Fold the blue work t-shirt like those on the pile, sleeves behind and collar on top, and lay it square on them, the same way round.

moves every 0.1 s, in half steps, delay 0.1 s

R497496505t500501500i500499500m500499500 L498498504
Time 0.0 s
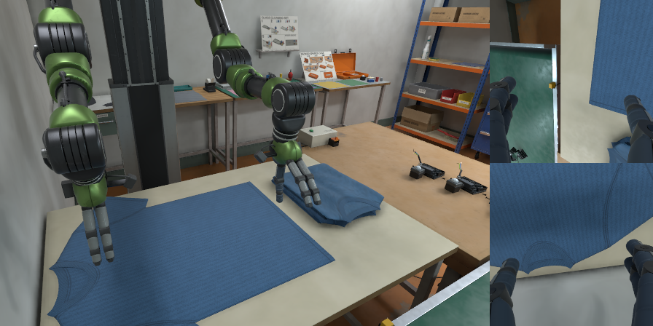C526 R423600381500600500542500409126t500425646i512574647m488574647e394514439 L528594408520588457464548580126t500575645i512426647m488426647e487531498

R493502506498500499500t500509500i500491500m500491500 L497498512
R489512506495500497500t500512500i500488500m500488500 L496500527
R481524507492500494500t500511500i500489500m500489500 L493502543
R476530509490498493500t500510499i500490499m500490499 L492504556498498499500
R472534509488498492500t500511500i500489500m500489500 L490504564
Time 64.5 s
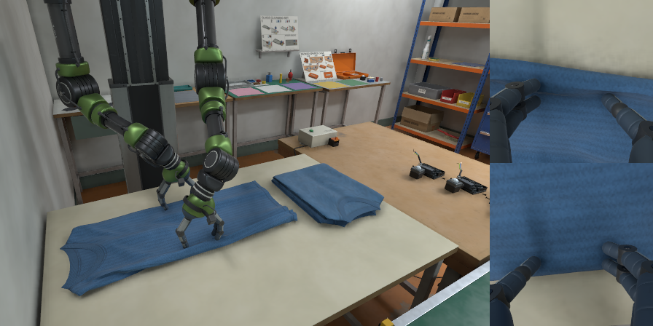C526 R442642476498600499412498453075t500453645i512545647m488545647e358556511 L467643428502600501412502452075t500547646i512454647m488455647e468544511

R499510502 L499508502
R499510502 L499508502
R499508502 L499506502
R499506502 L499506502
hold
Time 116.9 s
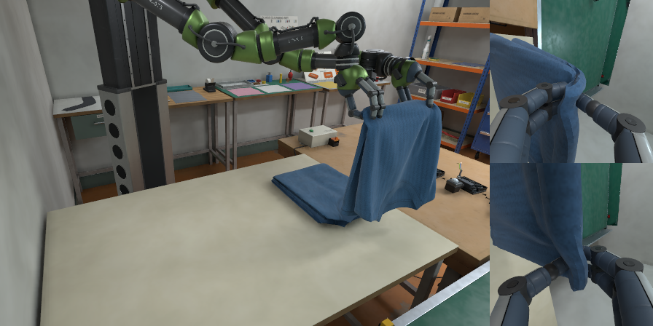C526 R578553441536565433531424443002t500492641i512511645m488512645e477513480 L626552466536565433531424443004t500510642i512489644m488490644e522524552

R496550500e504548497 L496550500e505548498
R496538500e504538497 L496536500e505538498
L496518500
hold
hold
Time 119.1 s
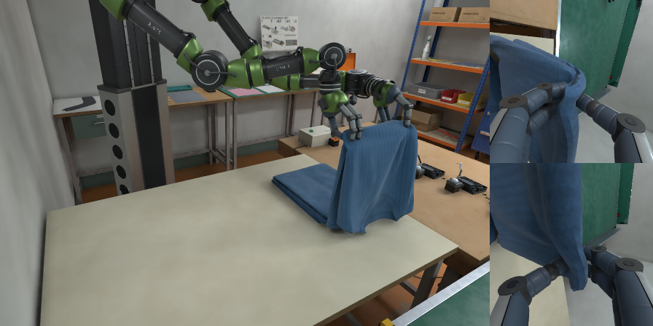C526 R571571452535566434531425442002t500492641i512511645m488512645e471532485 L619571478535566434531425442004t500510642i512489644m488490644e515544559

R473542545 L473540545
R473542545504500502500 L472542546504500502500
R470544546 L471544548
R469544547504500502500 L470542546
R470544546 L472542546503500499500
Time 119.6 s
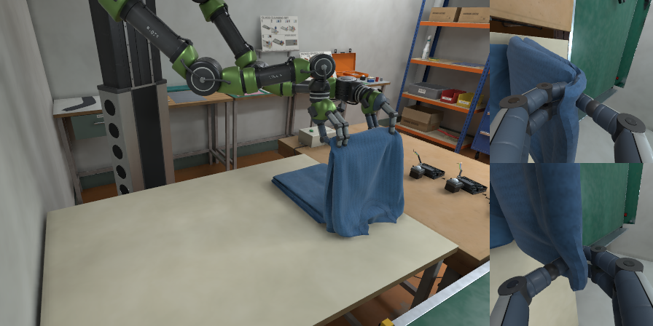C526 R566581462534568435532426440002t500492641i512511645m488512645e466538489 L614580487534568435532426440004t500510642i512489644m488490644e508550564

R472542546504500502500 L472544546504500502500
R472542546 L472542546
R473542545 L473542545504500502500
R473542543504500502500 L473540545
R474538541 L474538541
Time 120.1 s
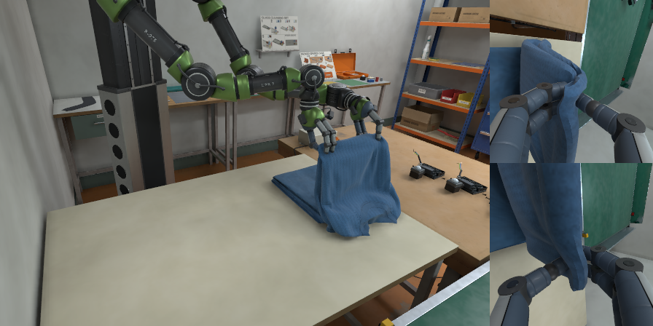C526 R560591472534569436533428439002t500492641i512511645m488512645e460543493 L609591498534569437533428439004t500510642i512489644m488490644e501555570

R473538538 L475536539504500502500
R476536537503500499500 L476534537
R478532534503500499500 L477532536
R479530532 L479530532
R479526530502500501500 L482526529502500501500
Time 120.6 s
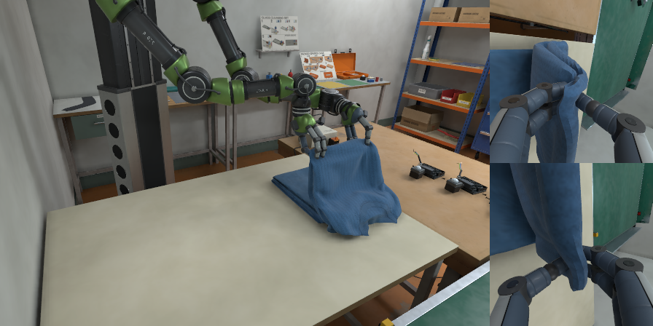C526 R556599480533571437533429438002t500492641i512511645m488512645e457546496 L605598506533571438534429438004t500510642i512489644m488490644e497558573

R483524527502500501500 L482524525
R485520522 L485520522
R489514515502500501500 L488512516
hold
L495500502
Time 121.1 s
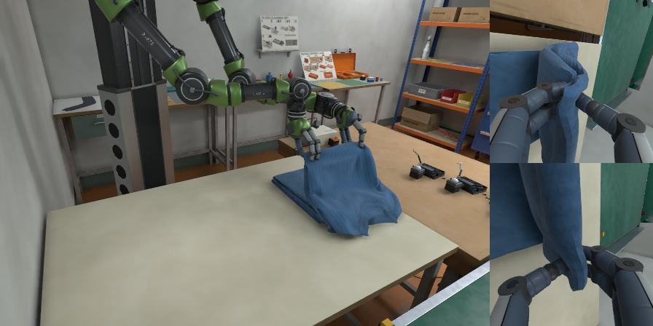C526 R554603484533571438533430437002t500492641i512511645m488512645e455547497 L602602510533571438534430437004t500510642i512489644m488490644e495559575

hold
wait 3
R498498499 L500498500
hold
hold
hold
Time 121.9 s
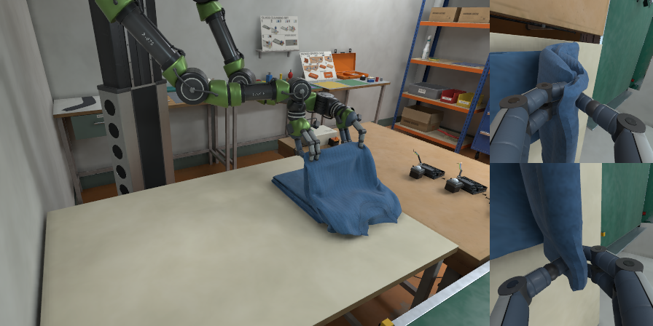C526 R554603485533571438534430437002t500492641i512511645m488512645e455547497 L602602510533571438534430437004t500510642i512489644m488490644e495559575

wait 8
R493502506 L494504504
R490508511 L490510511
R488514516 L487516518502500501500
R486518520502500501500 L485516522
R485522524 L485518524
